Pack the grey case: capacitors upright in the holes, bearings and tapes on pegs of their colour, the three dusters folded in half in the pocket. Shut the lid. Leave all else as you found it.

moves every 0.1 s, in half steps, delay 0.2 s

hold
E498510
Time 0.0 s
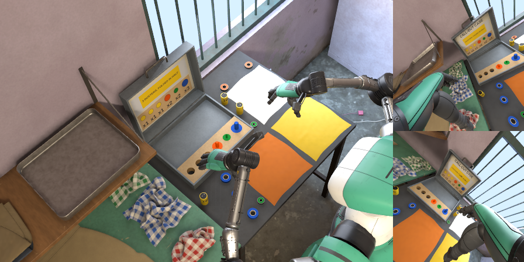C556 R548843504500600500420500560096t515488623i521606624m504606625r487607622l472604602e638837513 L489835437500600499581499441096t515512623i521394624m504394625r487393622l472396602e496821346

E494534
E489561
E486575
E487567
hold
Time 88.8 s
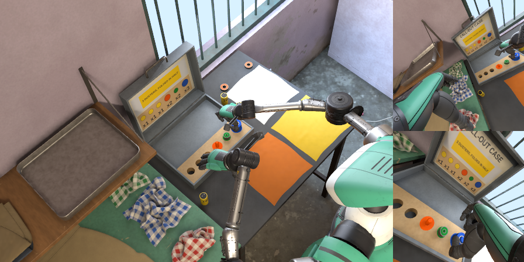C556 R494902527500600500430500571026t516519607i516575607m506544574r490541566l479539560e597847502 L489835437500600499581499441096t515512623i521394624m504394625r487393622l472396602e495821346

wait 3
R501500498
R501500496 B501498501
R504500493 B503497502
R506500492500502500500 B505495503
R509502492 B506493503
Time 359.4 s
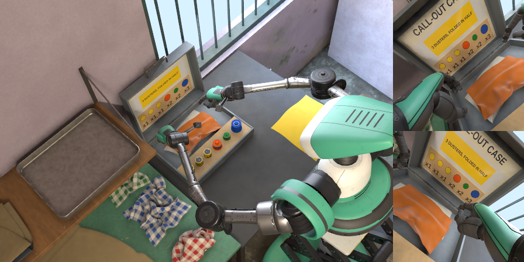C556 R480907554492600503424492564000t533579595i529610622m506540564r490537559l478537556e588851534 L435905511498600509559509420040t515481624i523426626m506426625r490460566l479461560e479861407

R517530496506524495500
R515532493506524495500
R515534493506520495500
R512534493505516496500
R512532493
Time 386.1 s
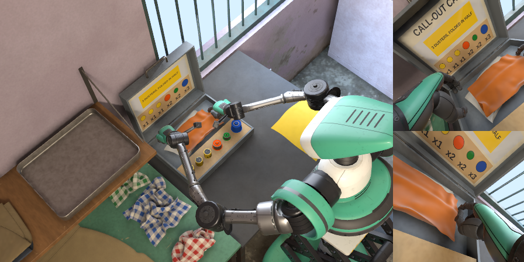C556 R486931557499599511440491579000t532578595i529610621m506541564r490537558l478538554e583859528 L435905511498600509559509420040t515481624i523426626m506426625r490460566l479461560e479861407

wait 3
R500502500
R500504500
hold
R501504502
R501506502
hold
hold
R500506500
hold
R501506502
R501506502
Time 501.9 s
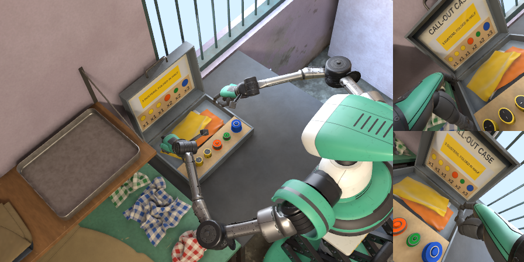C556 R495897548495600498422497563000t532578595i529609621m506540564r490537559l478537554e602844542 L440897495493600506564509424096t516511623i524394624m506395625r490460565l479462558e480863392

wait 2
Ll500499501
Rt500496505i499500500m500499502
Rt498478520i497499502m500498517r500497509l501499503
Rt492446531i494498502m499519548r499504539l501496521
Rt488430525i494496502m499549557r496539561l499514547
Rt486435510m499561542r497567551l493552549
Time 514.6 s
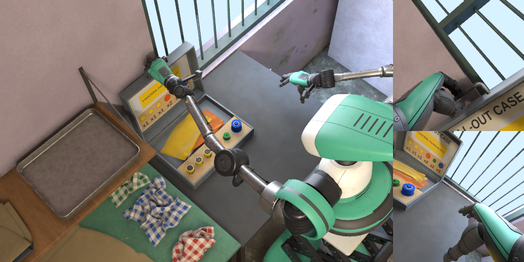C556 R564892559484598509431483570096t515488623i521605624m504607625r487607622l472604602e674836529 L423843563447561559540579454005t515464624i524443627m506445626r490460566l479461559e497843449

Lt500495500
Lt500499500i499503500m500502499
Lt501491496i498507498m500506497r500500499l500500499
Lt502482492i497512496m499510494r500500497l500500497
Lt503476489i497513494m499512493l501500497
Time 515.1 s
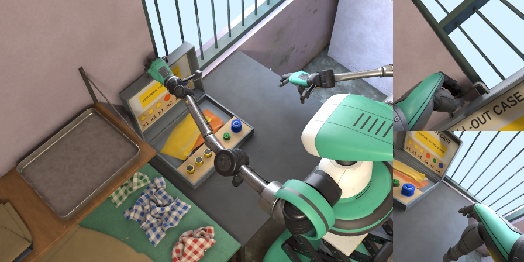C556 R564892559484598509431483570096t515488623i521605624m504607625r487607622l472604602e674836529 L423844563447561559541579454000t515460624i524445626m506449626r490460566l479461559e498843449

Lr500500497
L502494499500500500500t502479490r500500497l501499498
L503494497l501500498
L506492495r500500497l500500498
L511492488l500500498
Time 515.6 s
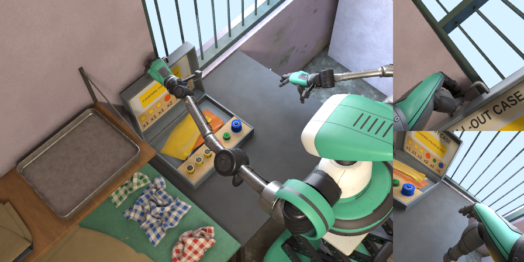C556 R564892559484598509431483570096t515488623i521605624m504607625r487607622l472604602e674836529 L422844563447561559541579454000t516457623i522448624m506453623r490460561l479460555e497843449

L516490485r500499497l500500498
L519490479499500498500l500499498
L524490475r500499498l500499498e472524463
L528490472r500499498e474524459
L532492469l500499499
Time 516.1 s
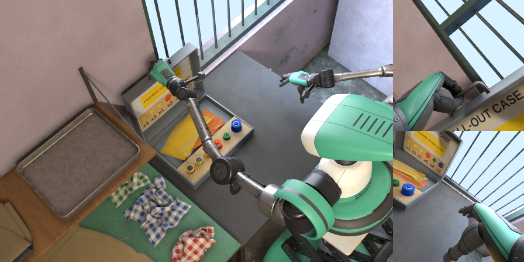C556 R564892559484598508431483570096t515488623i521605624m504607625r487607622l472604602e674836529 L426843559447562558541578454000t516457623i522449624m506453623r490459558l478459552e492850441

L532492466r499499499
L532494466499500498500r499499499
L533494468
L533496468
L530494468499502498500r500499500
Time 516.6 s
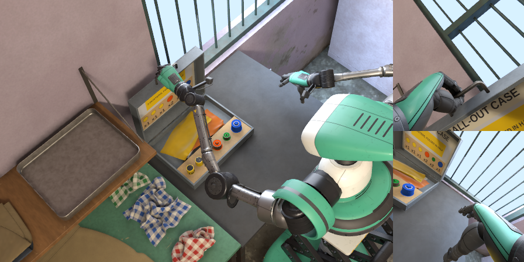C556 R564892559484598508431483570096t515488623i521605624m504607625r487607622l472604602e674836529 L435843551448562558542578454000t516457623i522449624m506453623r490458556l478458551e488858432

L529494469
L527496473t501479490
L522494477
L518494480
L513494484e493498488
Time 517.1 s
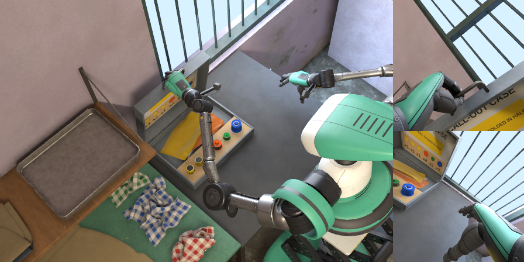C556 R564892559484598508431483570096t515488623i521605624m504607625r487607622l472604602e674836529 L441844544448563558542578453000t516458623i522449624m506454623r490457556l478458551e486863425

L510492490
L506492492
hold
hold
hold
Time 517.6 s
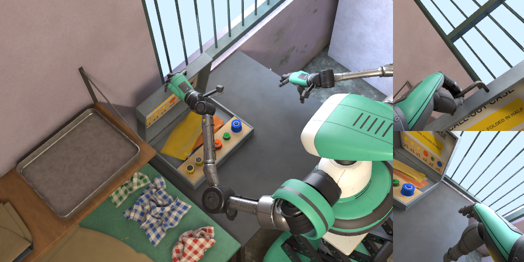C556 R564892559484598508431483570096t515488623i521605624m504607625r487607622l472604602e674836529 L443844542449563558542578453000t516458623i522449624m506454623r490457556l478458551e485863423

L506496492499500498500
L511500486
L518502480
L522502477
L527506470
L532508466499500498500
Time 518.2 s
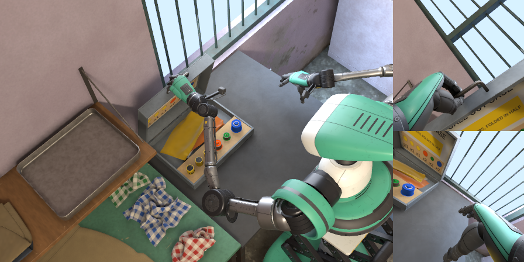C556 R564892559484598509431483570096t515488623i521605624m504607625r487607622l472604602e674836529 L446845539449564558542577452000t516457623i522449624m506454623r490457556l478458551e485865420

L535510464
L535512464
L535516464499500498500e496512467
L535516464
L533518465497500500500
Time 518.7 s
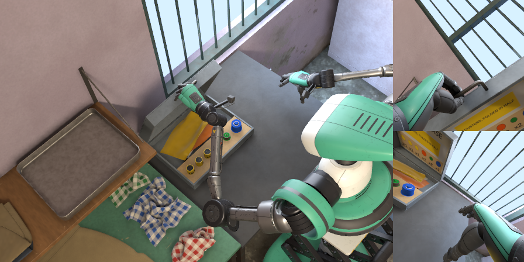C556 R564892559484598508431483570096t515488623i521605624m504607625r487607622l472604602e674836529 L455849530449564557543577452000t517457623i522449624m506454623r490457556l478458551e485870412

L530516468
L526514471499500498500
L522512477
L519510482499500498500
L513506487
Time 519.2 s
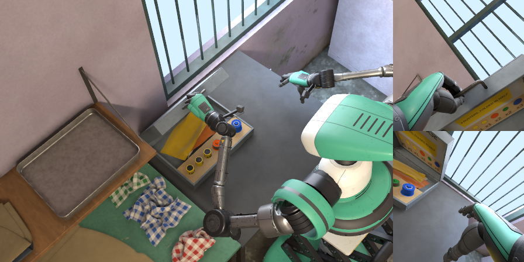C556 R564892559484598508431483570096t515488623i521605624m504607625r487607622l472604602e674836529 L462854523449565557543576451000t517457623i522449624m506454623r490457556l478458551e486874405

L506500492
hold
hold
L505500493
L510506490
L514510486
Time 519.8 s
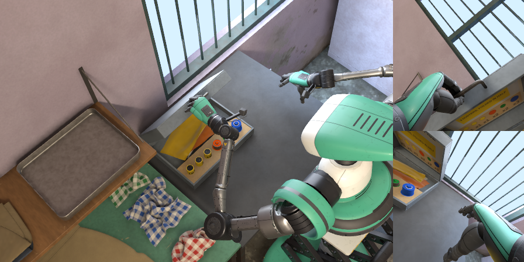C556 R564892559484598509431483570096t515488623i521605624m504607625r487607622l472604602e674836529 L463856521450566556544576451000t517457623i522449624m506454623r490457556l478458551e486874403

L518514480499500498500
L522520477
L525526474e503506472
L528530472499500498500
L528532472
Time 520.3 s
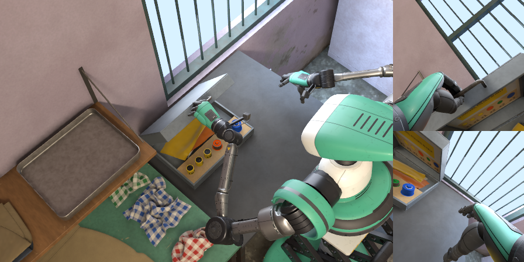C556 R564892559484598509431483570096t515488623i521605624m504607625r487607622l472604602e674836529 L468860517450566556544575451000t516457623i522448624m506454623r490457556l478458551e487877398

L527534473
L527534473497500500500
L525534474
L522532477499500498500
L518528480
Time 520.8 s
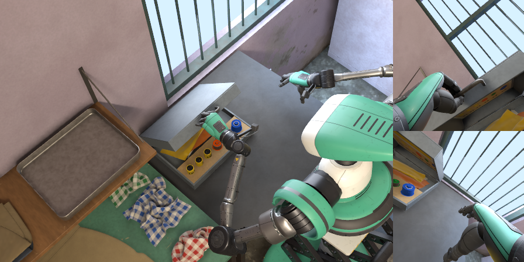C556 R564892559484598509431483570096t515488623i521605624m504607625r487607622l472604602e674836529 L475869510450567555545574450000t516457623i522448624m506454623r490457556l478458551e490880390

L516524485499500498500
L511518488
L508512491
hold
hold
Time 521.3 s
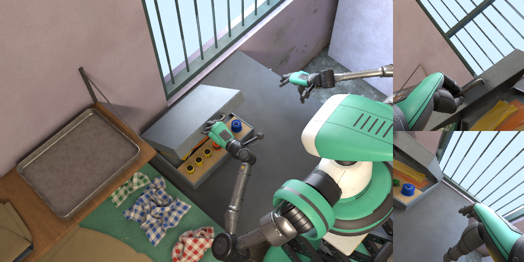C556 R564892559484598509431483570096t515488623i521605624m504607625r487607622l472604602e674836529 L479876505451568555545574450000t516456623i522448624m506454623r490457556l478458551e492882386

hold
L503504497
L506510495
L508518491
L511524488e503500485
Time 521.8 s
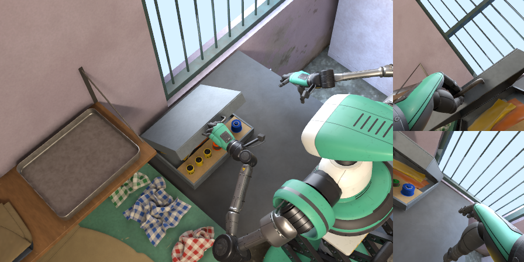C556 R564892559484598509431483570096t515488623i521605624m504607625r487607622l472604602e674836529 L480878505451568555545573450000t516456623i522448624m506454623r490457556l478458551e493883385

L514530486499500498500
L516534485
L516540485
L516542485
L515544483499500498500
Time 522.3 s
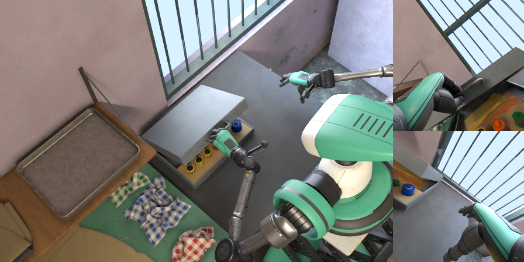C556 R564892559484598509431483570096t515488623i521605624m504607625r487607622l472604602e674836529 L484887501451568554546573449000t516456623i522448624m506454623r490457556l478458551e495884380

L513546484t502480491
L513544487497500500500
L511540488e507502489
L508538491
L506536492499500498500
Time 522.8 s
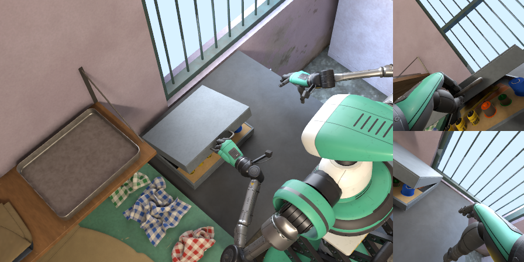C556 R564892559484598509431483570096t515488623i521605624m504607625r487607622l472604602e674836529 L487899497452569554546572448000t516456623i522448624m506454623r490457556l478458551e499886376

L508530494
L506524495
L505520496
L503514497
L502506499
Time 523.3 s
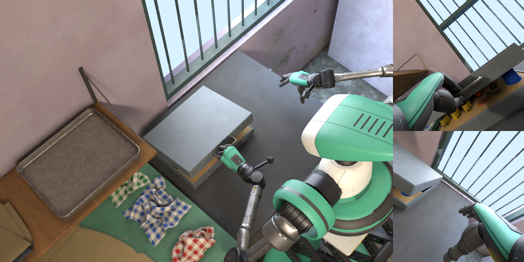C556 R564892559484598509431483570096t515488623i521605624m504607625r487607622l472604602e674836529 L489907496452570553546571448000t516456623i522448624m506454623r490457556l478458551e501887374

L500502500
hold
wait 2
L502502499t501483493i499509497m499505497r500499499l500499499
L502506499499500498500t500492497i500504499m499501500r500499498l500499498
L502510499t499501500i501500501m499497502r500499498
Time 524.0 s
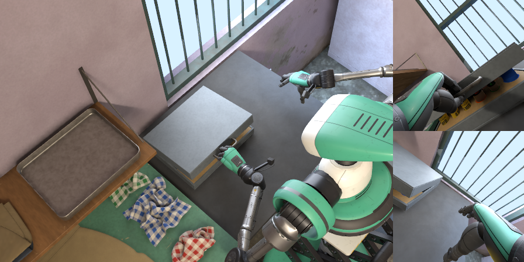C556 R564892559484598509431483570096t515488623i521605624m504607625r487607622l472604602e674836529 L489908496452570553546572448000t516456623i522448624m506454623r490457556l478458551e501888374

L502510499t499497498i500501499m500499500r500501501l501501501
L502510499t500487494i498507497m500505497r500501503l501501503
L502510499t502478490i497511495m500509495r500501502l501501502
L502510499m499509495
L502510499r500500499
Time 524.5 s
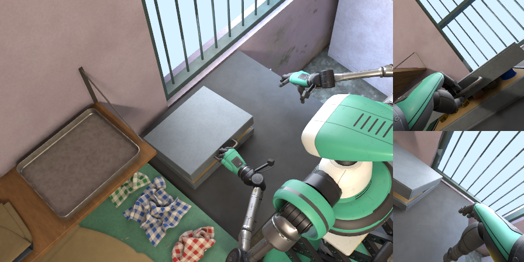C556 R564892559484598509431483570096t515488623i521605624m504607625r487607622l472604602e674836529 L489911495453570553547571447000t516457623i523448625m506453623r490457557l478458552e502888374

L502508499m498507496l500500499
L502508499t501479491
L502508499t500486494i499507497m498504498r500499498l500499498
L502508499t499495498i500503499m498500500r500499498
L502508499t499498499i500501500m499499501
